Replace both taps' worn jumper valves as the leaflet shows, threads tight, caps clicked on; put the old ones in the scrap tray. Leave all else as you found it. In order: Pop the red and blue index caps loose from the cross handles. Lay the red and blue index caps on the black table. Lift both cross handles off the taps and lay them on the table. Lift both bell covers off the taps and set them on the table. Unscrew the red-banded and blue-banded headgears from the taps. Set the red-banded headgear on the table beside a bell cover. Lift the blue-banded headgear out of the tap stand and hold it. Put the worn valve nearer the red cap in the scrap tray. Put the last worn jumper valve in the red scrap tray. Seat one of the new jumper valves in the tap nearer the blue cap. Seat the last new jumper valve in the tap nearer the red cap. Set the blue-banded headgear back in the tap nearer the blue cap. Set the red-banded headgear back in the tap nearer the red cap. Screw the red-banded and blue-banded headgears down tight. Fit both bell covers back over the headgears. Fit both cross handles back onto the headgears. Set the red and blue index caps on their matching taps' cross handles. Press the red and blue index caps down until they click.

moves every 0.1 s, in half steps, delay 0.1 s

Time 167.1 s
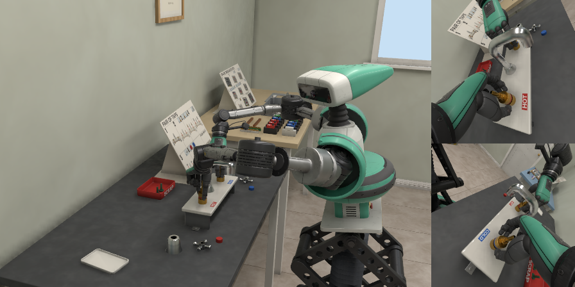C519 R506676671501600501494501400034t515522624i524572626m507571625r490540566l479539559e581623728 L489674621501600501530500405033t515477624i524429625m507429625r490460566l479461560e524603522

R500500500500430500500 L503500503500430500500e497502503
R499498499500426500500 L500498503500426500500e487522505
R499500499501420499500e440496447 L497500500500420500500e478526521
R500500500503408500500 L499500501499406501500
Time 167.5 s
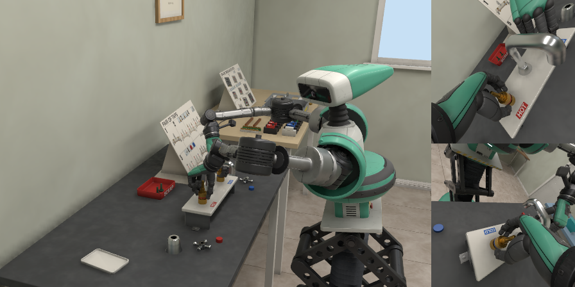C519 R506675671501600500547499412034t515522624i524572626m507571625r490540566l479539559e570624720 L490674621501600502575500434033t515477624i524429625m507429625r490460566l479461560e524602523

R499500501501398501500e441488432 L499498504499396501500
R500500500501394501500e446476431 L499496504499392501500
R500498500503394500500e458456434 L500498503499392499500
R500500500504392501500e471454446 L501500501499392499500
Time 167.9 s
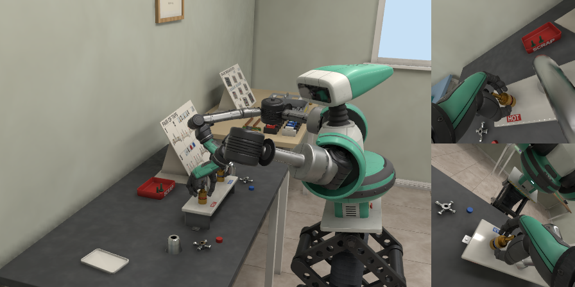C519 R506676671501600499595499468034t515522624i524572626m507571625r490540566l479539559e558621707 L489674622500600503600499504033t515477624i524429625m507429625r490460566l479461560e518600537

R497498500504408501500e482466461 L500498500497408500500
R499500501503450500500 L501500501496450499500
L501500501497484497500
R501498501
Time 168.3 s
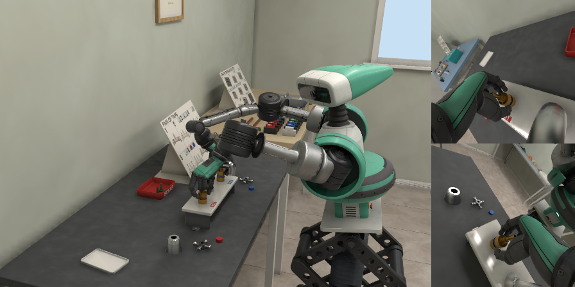C519 R506675671501600500598499520034t515522624i524572626m507571625r490540566l479539559e553615699 L489674622500600502585499553033t515477624i524429625m507429625r490460566l479461560e514600553

hold
Rt500505500i499495500m500496500 L503500500t500496500i500504500m500504500
R500500503500504500500i499494500m500495500 L504500498500504500500m500505500
R500502506500506500500t500505500i500494500m500495500 L504500498500506500500t500496500i500504500m500505500
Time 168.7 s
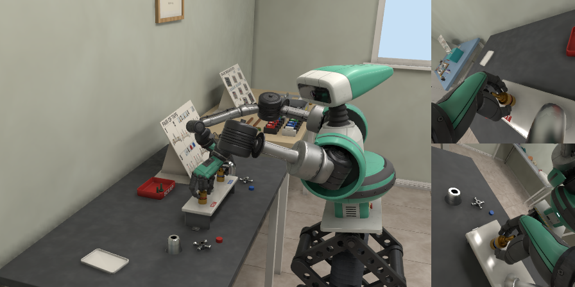C519 R506675671501600501598499519029t515525624i524569626m507569625r490540566l479539559e553614699 L489674622501600502585499553029t515475624i524431625m507431625r490460566l479461560e514600554

R500500503500506500500t500502500i500498500m500498500 L501500499500506500500t500496500i500504500m499500500
R500500500500508500500t502515496i499493498m499493498r500500499 L501500499500508500500i500499500m500499500
R500500500500512500500t504532487i498484494m499485493r500500497l500500498 L503500500500512500500t501487496i499506498m500508497r500500499l500500499
R501500501500528500500t506543478i497478491m499478489e505500507 L500500500500528500500t503472489i498515495m499516494r500500497l501500497
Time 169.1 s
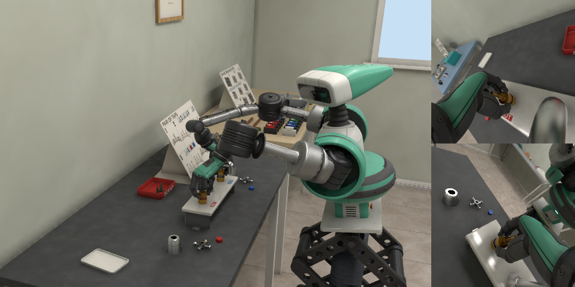C519 R506675671501600501599499515024t514528624i524565626m507567625r490540566l479539559e554615699 L490674622500600502587499549025t515472624i524433625m506431625r490460566l479461560e514600552

R503500500500564500500t505537483i497482493m499482491r500500497l501500497 L499500499500564500500t503473489i498516495m499516494
R503500500501594501500t504529488i497486495m499485494r500500497e523506540 L500500497500594500500t503469486i497517494m499516493r500500497l501499497e518502410
R503500500500606500500t505530488l501501498 L500500497501606501500t504464483i497518494m500517492r500500497l501499497
R501500499500608500500t505529488r500500497l500500498e548502566 L500500497501608501500t504461480i497520492m500519491r500500497e529520401
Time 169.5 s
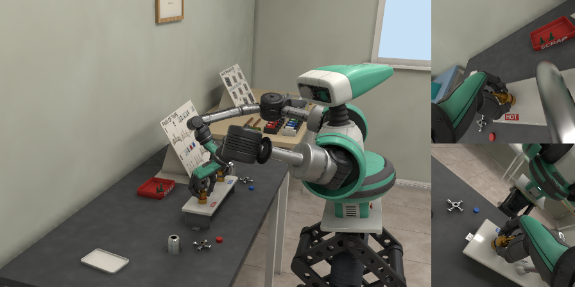C519 R506676672501600502593500462021t514529624i524564625m506566625r490540562l479539556e556616704 L490674621501600501600499498020t516470623i524434625m505435625r490460562l479461556e516600541

R501500499499606501500t504528489i498487496m500487495l500500498 L500500497500606500500t504460479i497522492m500520491r500500497l500500498
R501500499499602501500t503525491i498488496m500488495r500501497l500500498e565494568 L500500497501600499500t504463482i497520493m500519492r500500497l500500498
R501500499497590500500t503523491l500501498 L500502497501590499500t503466484i497518494m500518492l500500498
R501500499497580500500t502522492i498489496m500489496r500501498l500501498 L500502497503580500500t502469486i498517494m500516493r500499498l500499498
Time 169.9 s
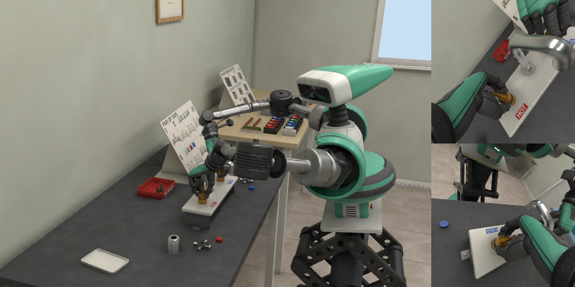C519 R506676671501600502540501408021t515529624i524565625m506566625r490540559l479540553e568616718 L490674621501600500571499429020t516469623i524434625m506434625r490460559l479460553e522605523

R501500499499576501500r500501498e561488543 L500502500501576499500t501474489i498514495m500514494
R500500500499576501500t502518494i499492497m499492497l500501499 L500500500501574499500t501477491i498513496m500513495l500499499e494538495
R499500499499574501500t502519494i499491498r500501499l500501499 L500500500501574499500t501478492i498512497m500512495r499499499l500499499e486558503
R499500499500576500500t502520493i498490497m499491496r500502499 L500500500501578499500e479564516
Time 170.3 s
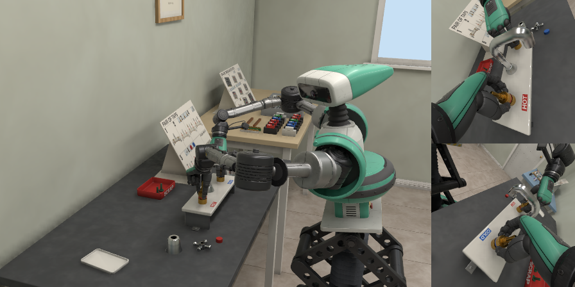C519 R507676671502600501491501400021t515529624i524565625m506566625r490541557l478541552e580613727 L489674621500600500528500404021t515470623i524434625m506434625r490459557l479459552e523611520

R499500499500584500500t502523492i498488497m500489496 L500500500501586499500t502476491i498512496m500513495r500499499
R499500499499586501500t502527489i498486495m500488495e538456506 L500500500500586500500r500498499
R500500497499578501500t503533486i497483494m500485494 L499500501500578500500
R500500497500570500500t503537483i497482493m500483493 L499500501500570500500
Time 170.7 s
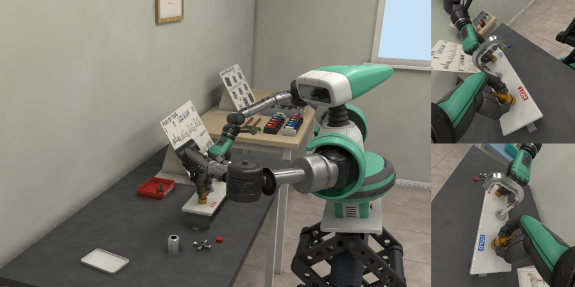C519 R507676671501600500430501428021t516529624i524564625m506566624r490543556l478542551e590606730 L489674621501600500461500408021t514470623i524435625m506434625r490457556l478458551e518621526

R498500496500566500500e502458486 L499500501500566500500t503473490i497512496
R500502497501568499500t504535484i497484494m499484493e497486494 L499500501500568500500m499513494
R499502499501570499500t505533486i497486495m499485494e487516502 L499500501500572500500i498513496
R497500500500576500500t506530488i498487496m499486494e477528501 L500500503499576501500t503472489m500514494
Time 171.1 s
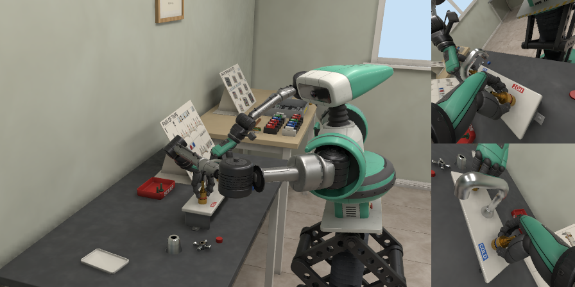C519 R507676671502600500406502465020t513529624i524563624m507566625r490543556l478542551e592598728 L489674621501600500425501434021t514470624i523435625m506434625r490457556l478458551e513623539

R497500500500588500500t506528489i498487496 L499500501499586501500t503470488i498514495m500514494e485488587
R497500500500600500500t505527490i498488496m500487495 L499500501499598501500
R497500500503608500500t504525490i498489496m500488495 L499500501500606503500t503471488e496488589
R497500500503610500500t504524491m500489495 L499500501500608503500e500474582
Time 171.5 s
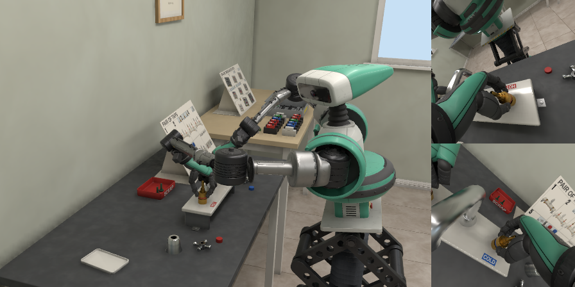C519 R506676671501600499404501528021t514529624i524564625m506566625r490543556l478542551e584600725 L489674621501600501400501492021t515470624i524435625m506435625r490457556l478458551e510623556

R497500500501610499500m500489496 L499500501499608501500e508454568
R499498499501604499500t504527490m499488495 L499500501497602503500e509456552
R500498500503568497500t505528489i498488496 L497500500497568503500
R501498499503526497500 Lt502470487i498516495m500515494
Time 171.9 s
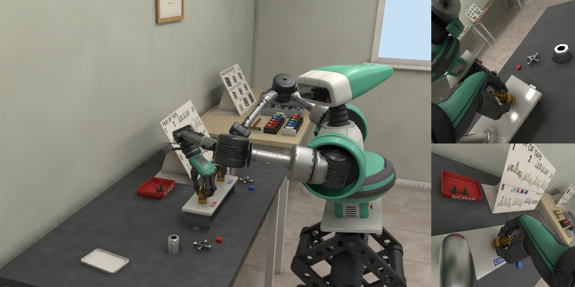C519 R506676671499600500458500591021t514529624i524564625m506566624r490543556l478542551e568598712 L489675622501600501429500570020t516470623i524434625m506434625r490457556l478458551e511616570

R501498499501506499500t505529489i498487496m500487495
Rt503522492i498490497m501490496
Rt503519494i498491497m501491497
Rt502516496i498492498m500493498 Lt502476491i497512496m500512495
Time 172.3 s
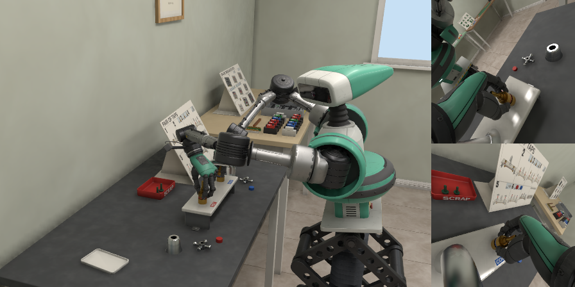C519 R506676671500600501464499593021t515529623i524564625m506566625r490543556l478542551e565599709 L489675622500600500432500573020t514470623i525435625m506434625r490457556l478458551e511615571

R500498500500498500500t501506499i500497499m499497499 L499498499t501491498i499505499m500505499
R501498501500494500500t500500499i501500500m499500500 L497498497500496500500t500501500i500499500m499500500
R501498501500488500500t500499500i500501500m500501500 L497498497500488500500t500501500m500499500
R500498500500478500500t500499500i500502500m500502500 L499498499500478503500t500501500i500498500m500499500
R500498500500446500500t500499500i500502500m500502500 L499500499500446503500t501501500i500498500m501498500
